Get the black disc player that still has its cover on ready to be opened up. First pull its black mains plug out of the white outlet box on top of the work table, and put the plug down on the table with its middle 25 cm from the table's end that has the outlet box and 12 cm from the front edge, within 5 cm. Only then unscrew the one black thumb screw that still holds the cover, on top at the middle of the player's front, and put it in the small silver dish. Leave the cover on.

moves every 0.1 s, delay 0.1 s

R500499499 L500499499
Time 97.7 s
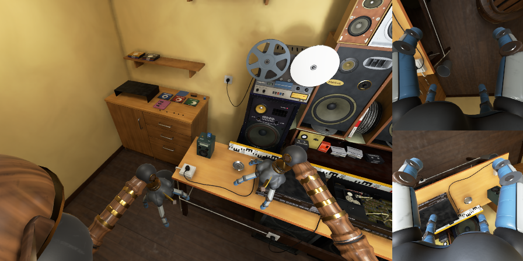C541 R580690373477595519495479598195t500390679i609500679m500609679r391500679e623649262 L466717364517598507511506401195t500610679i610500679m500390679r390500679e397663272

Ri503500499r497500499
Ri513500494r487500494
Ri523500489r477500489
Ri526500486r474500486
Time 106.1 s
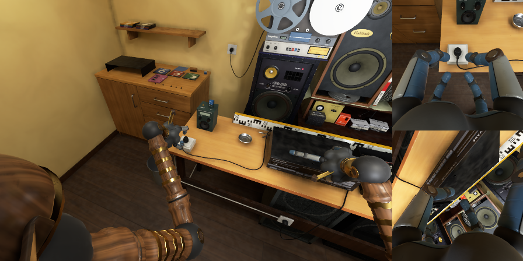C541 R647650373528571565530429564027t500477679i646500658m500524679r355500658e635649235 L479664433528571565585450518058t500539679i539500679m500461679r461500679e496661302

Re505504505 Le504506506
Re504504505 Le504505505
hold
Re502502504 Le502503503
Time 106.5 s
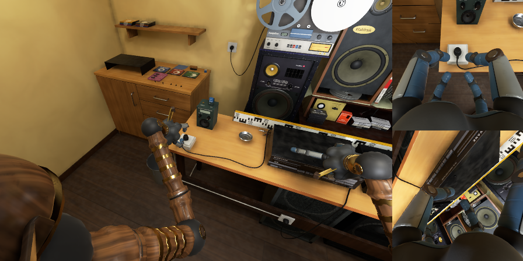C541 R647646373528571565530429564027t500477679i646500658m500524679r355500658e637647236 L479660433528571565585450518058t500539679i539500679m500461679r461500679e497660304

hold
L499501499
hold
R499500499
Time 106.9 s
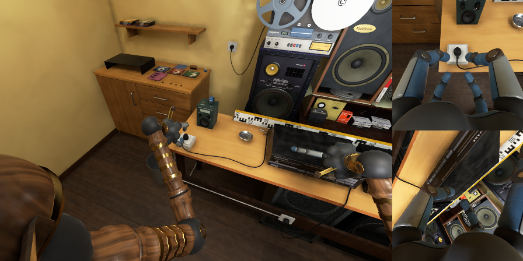C541 R647645373528571565530429564027t500477679i646500658m500524679r355500658e637647237 L480659433528571565585450518058t500539679i539500679m500461679r461500679e498660304

hold
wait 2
L500503504498499501500
L502506509495499502500
L505509515491500503500
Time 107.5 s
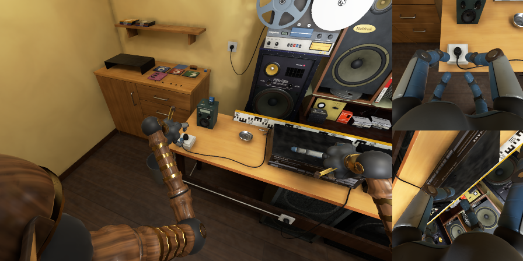C541 R648646373528571565530429564027t500477679i646500658m500524679r355500658e637647237 L480660434527573563585452520058t500539679i539500679m500461679r461500679e499658307

L507511520488500504500
L508513524486500506500
L509515526484500507500
L509515526484500507500
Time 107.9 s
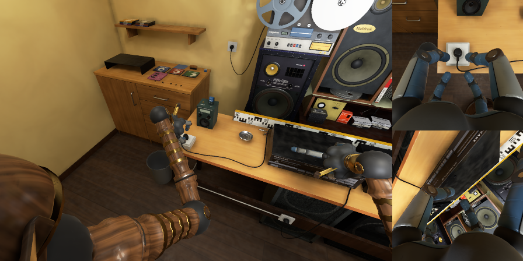C541 R647646373528571565530429564027t500477679i646500658m500524679r355500658e637647237 L483666442522583551588461526058t500539679i539500679m500461679r461500679e502650318

L508515524485500506500
L506517519488500505500
L505520514492500504500
L503522508495500503500
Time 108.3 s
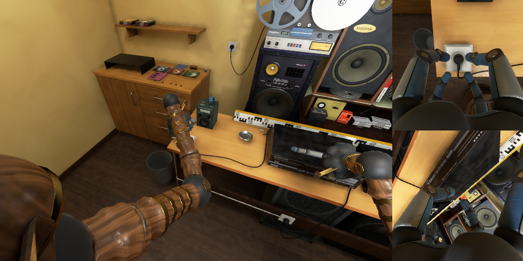C541 R647646373528571565530429564027t500477679i646500658m500524679r355500658e637647236 L486674451514594530591476533058t500539679i539500679m500461679r461500679e502637334

L502522504497500502500
L501518502498500500500
L499513500
L499506499
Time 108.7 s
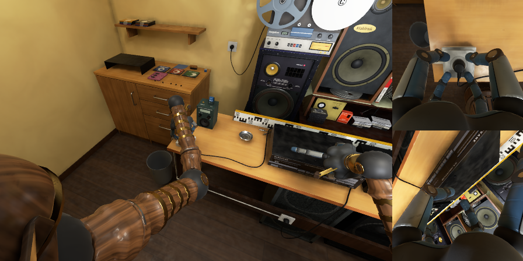C541 R647646373528571565530429564027t500477679i646500658m500524679r355500658e637647236 L487683454511597523592482535058t500539679i539500679m500462678r462500679e500635337

L500504499501500500500
hold
Lm499498501
Lr498498501
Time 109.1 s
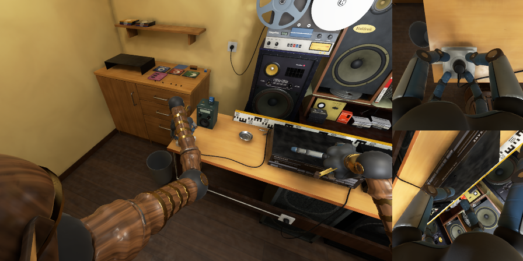C541 R647646373528571565530429564027t500477679i646500658m500524679r355500658e637647237 L487684454510597524592482535057t500539679i539500679m501462678r462501678e500636338

hold
Lm499498502r497498502
L500502499
L500500499t500498500i497500500m499500501r500499501
Lt500496500i495500500m499504500r504500500
L500501499t500496500i495500500m500505500r505500500
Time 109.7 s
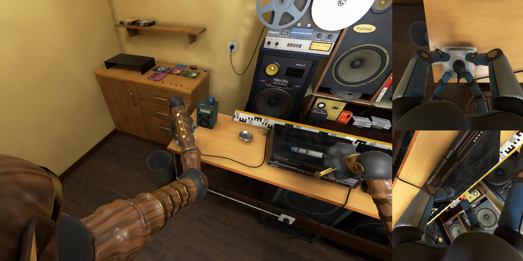C541 R647646373528571565530429564027t500477679i646500658m500524679r355500658e637647237 L488683454510597524592482535055t500537679i537500679m500462679r463500679e500636337

Lt500496500i495500500m500505500r505500500
L500500499t500496500i495500500m499500500r505500500
Lt500496500i495500500m500499500r505500500
Lt500496500i495500500r505500500
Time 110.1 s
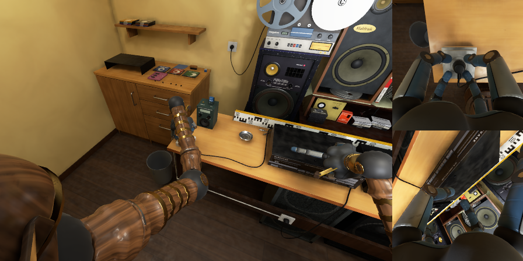C541 R647646373528571565530429564027t500477679i646500658m500524679r355500658e637647237 L488683454510597524592482535049t500533679i532500679m500465679r468500679e500636337

Lt500496500i495500500r505500500
Lt500496500i495500500r500500499
Lt500496500i494500500m499500500r499500499
Lt500496500i494500500
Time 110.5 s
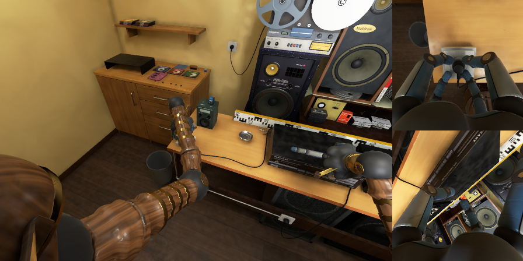C541 R647646373528571565530429564027t500477679i646500658m500524679r355500658e637647236 L488683454510597524592482535044t500527679i526500679m501464679r470500679e500636337

Lt500496500i494500500
Lt500496500i494500499
Lt500501500i494500499
Lt500492496i487500493m499513495r512500495
Lt500475485i464500475m499537480r535500479
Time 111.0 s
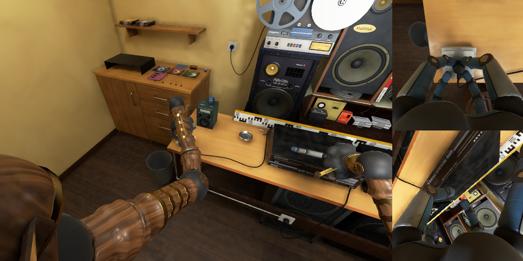C541 R647646373528571565530429564027t500477679i646500658m500524679r355500658e637647236 L488683454510597524592482535042t500525679i521500680m501463679r469500679e500636337

Lt500462471i449500452m500553460r552500458
Lt500461469i446502445m500545462r555501452
Lm500544463
hold
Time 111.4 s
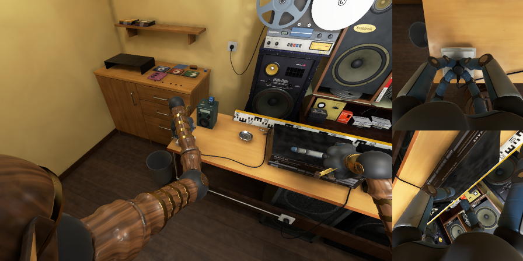C541 R647646373528571565530429564027t500477679i646500658m500524679r355500658e637647236 L488684454510597524592482535025t500521677i518499678m500476674r473499677e500636337

Lt500463470
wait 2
L498496498
L498493498
L498490498r553502454
